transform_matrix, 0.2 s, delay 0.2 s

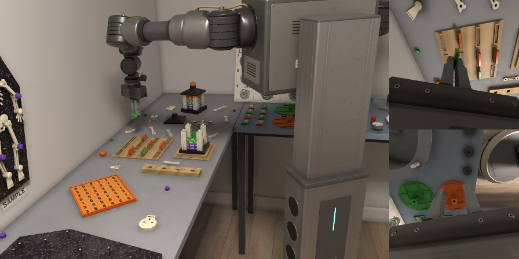R 463 -340 190, 0 1 -100, -95 30 0, 34. L 557 492 139, 1 0 -100, -79 -61 0, 5. Base. Camera -998 624 655, 90 -22 -37, -26 -96 -5
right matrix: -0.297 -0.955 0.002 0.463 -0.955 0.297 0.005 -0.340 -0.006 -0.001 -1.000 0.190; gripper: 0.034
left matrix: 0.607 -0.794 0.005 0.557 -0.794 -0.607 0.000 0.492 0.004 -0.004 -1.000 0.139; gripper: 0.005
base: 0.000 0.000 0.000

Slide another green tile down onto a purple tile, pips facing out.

right matrix: -0.297 -0.955 0.002 0.463 -0.955 0.297 0.005 -0.340 -0.006 0.000 -1.000 0.189
left matrix: -0.153 -0.988 0.004 0.507 -0.988 0.153 0.001 0.440 -0.001 -0.003 -1.000 0.141; gripper: 0.000
